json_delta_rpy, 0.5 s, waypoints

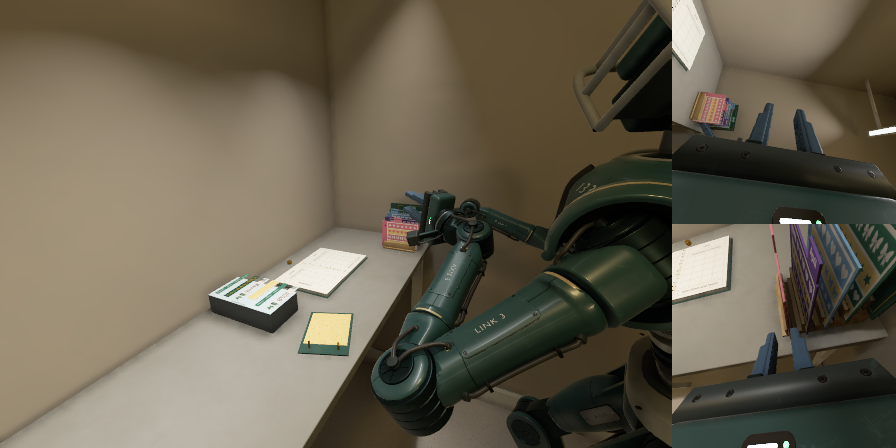R 617 -312 68, 74 20 -65, 28 -96 1, 19. L 448 74 317, 91 -40 13, -13 4 99, 29. Base. Camera 67 713 510, 67 -67 -31, -72 -70 -5

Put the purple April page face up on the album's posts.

{"right": {"position": {"x": 17.6, "y": -1.9, "z": -12.3}, "rotation": {"roll": 0.7, "pitch": -0.6, "yaw": -0.5}}, "left": {"position": {"x": 0.0, "y": 0.2, "z": 0.0}, "rotation": {"roll": -0.1, "pitch": 0.0, "yaw": 0.0}}}
